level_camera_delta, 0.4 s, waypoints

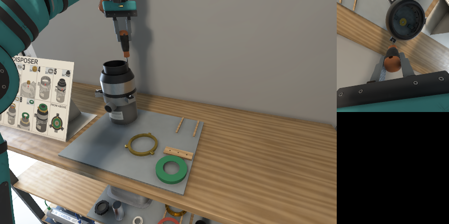R -173 128 720, 1 100 0, -92 1 -39, 31. Base. Camera 461, 0 55 83, 100 0 0

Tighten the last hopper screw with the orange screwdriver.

R500500500500382501490 B500500500
